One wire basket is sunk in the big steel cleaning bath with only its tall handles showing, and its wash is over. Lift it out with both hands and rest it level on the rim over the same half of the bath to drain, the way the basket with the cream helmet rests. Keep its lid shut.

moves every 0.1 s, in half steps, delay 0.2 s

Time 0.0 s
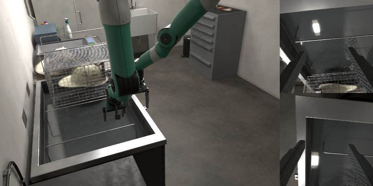C530 R489676523500600500406500466080e528571503 L457675504484588545406500466080e484586429

hold
R512516518506502507500 L502502508504502501500
R532542546514502519500 L504508520511504504500
R558564571523504530500 L509512533520506506500
R577572584528504537500 L511514543526508507500
R589564581534504536500 L514514546528510508500
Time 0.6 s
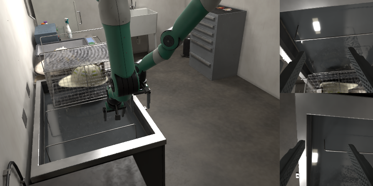C530 R492679527495600504406496467080e531574503 L457675506484586548405500468080e483586429

R596554574538506533500 L514512544531510510500
R599540561541508530500 L515512542533512509500
R600528548543508528500 L519510539537512509500
R604516535544510525500 L525504540536510507500
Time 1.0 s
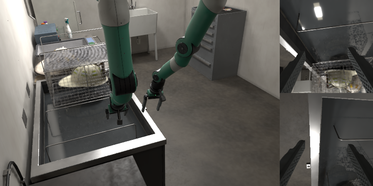C530 R506689539476595522407484468080e547582501 L459678513483577562404501473080e481587432

R605506524545510521500 L529498539536508507500
R609492524547512519500 L530488543530504506500
R610476527548512514500 L532484546526500507500
R606454545548512514500 L536478554518496506500
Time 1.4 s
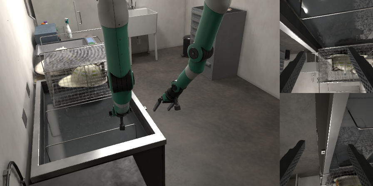C530 R522692545466583545407479468080e560587495 L464679520485562577402503479080e479588439

R600436565548512512500 L541476559513494505500
R592426585543510511500 L548472563507492505500
R590426595536508507500 L555470564505492503500
R591430599527506502500 L561466563501490504500
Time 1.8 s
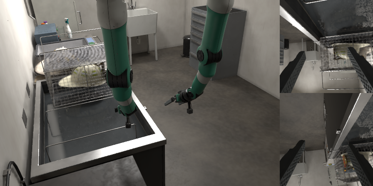C530 R539685552464565567407480469080e568588489 L470675528482553583403502478080e477589447

R592434597520502500500 L567462563498490502500
R595436592516500497500 L571458563497488503500
R599436587511496496460 L576454559494488501460
R600434583505494495500 L578448557490488502500
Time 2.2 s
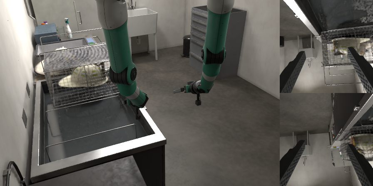C530 R553674568464553577407483468080e572588489 L479669539476551583404500472080e480589454

R600432577501492494500 L581440554488488503500
R599428571496490491500 L583434552486488501500
R598426565492490490500 L582428550484488499500
R595422561487490488500 L581422546482490500500
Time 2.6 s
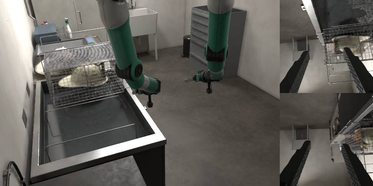C530 R570663581463551578407487464052e576588493 L492660548470554578406497466058e485587460

R594418558483490487500 L579414544479490498500
R593412552479492486500 L576408541477492499500
R590408548476494485500 L573404537477492497500
R588404547478496484500 L564408531477494497500
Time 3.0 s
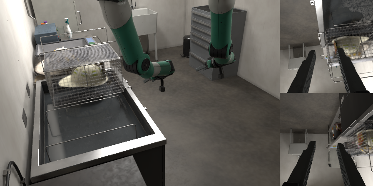C530 R585650591462558571409490459040e582586499 L505647555465562571408493461040e493585467

R583402546480498484500 L554418525479494496500
R567420537485498487500 L538438516485496497500
R540450522 L522464509491498498500
R516480509
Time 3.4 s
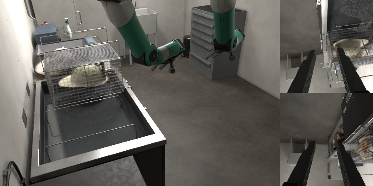C530 R599634598466570563409493458040e589582507 L516633560464571561410490458040e501579475

hold
hold
hold
B500500501
B500500505
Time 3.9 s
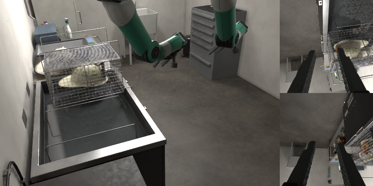C530 R603630600467572561409494458040e592579512 L518630561464573559410489458040e503577478

B501499514
B502498524
B502497535
B503497544
B503497552
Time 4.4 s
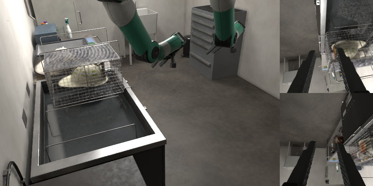C530 R598630603465572559411494455040e590579515 L515630561462572558411489455040e503577478

B504496559
B504496567
B505495573
B505495578
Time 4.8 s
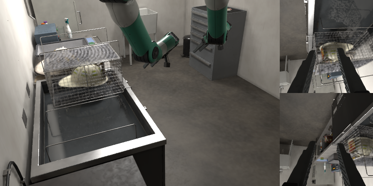C530 R578630614457572554418494443040e583579525 L502630560454572552419489443040e502577476

B505495581
B506495584
B506495585
B506494586
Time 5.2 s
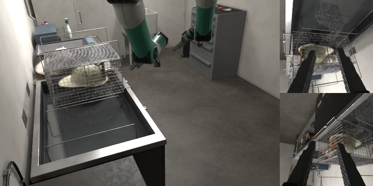C530 R546630625446572543433494426040e569579539 L482630556444572541433490427040e501577473

B505494585
B505495583
B505495579
B505495575
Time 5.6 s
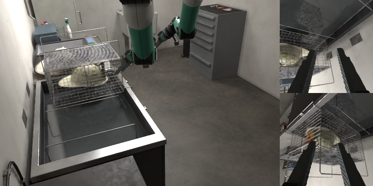C530 R507630628437572529453494412040e551579551 L462630546436573526453490413040e500577470

B505495569
B504496563
B504497556
B503497547
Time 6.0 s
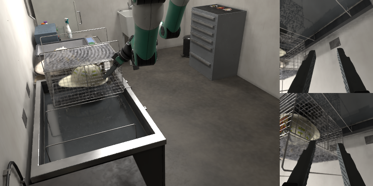C530 R473630623433572514473494404040e532579557 L447630533432573511473490404040e500577468

B502497538
B502498529
B501499519
B501499509
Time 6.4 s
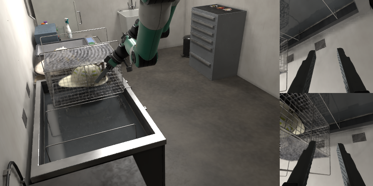C530 R452630616431572505486494401040e520579559 L439630523431572502486489401040e501577466

B500495508
B500484519
B500470536
B502457552
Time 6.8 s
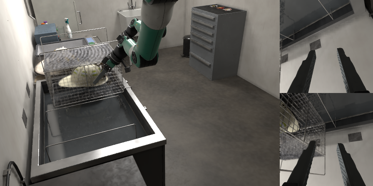C530 R446630614431572502490494401040e517579560 L437630521431572499490489401040e501577466

B503447563
B503441571
B503438574
B503439574
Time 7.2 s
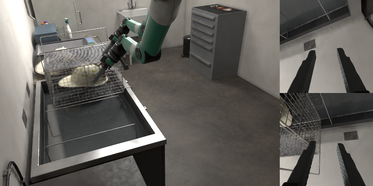C530 R431630618431572493504494400040e508579574 L434630524432572490503489401040e505577479

B503444568
B503451559
B502462546
B501475531
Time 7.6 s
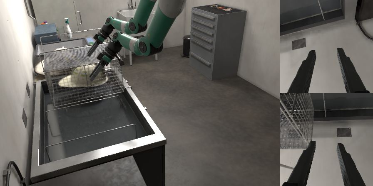C530 R406630621434572479524494403040e491579593 L429630530435573476524490403040e507577499

B500489515
hold
hold
hold
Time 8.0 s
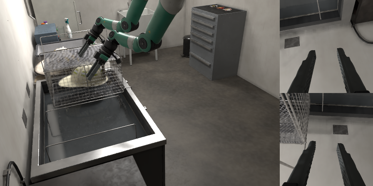C530 R394630620437572472534494406040e481579601 L425630532438572470534489406040e507577509

L500500500
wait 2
R500502500 L500502500
R500506500e500506500 L500506500e500506500
R500514500e500514500 L500514500e500514500
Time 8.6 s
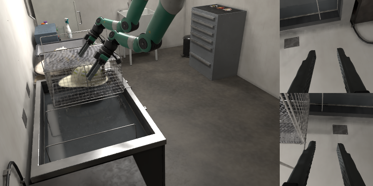C530 R394630620437572473534494406040e481579600 L426630531438572470533489406040e507577509

R500524500e500526500 L500524500e500526500
R500534500e500536500 L500534500e500536500
R500544500e500546500 L500544500e500546500
R500552500e500552500 L500552500e500552500
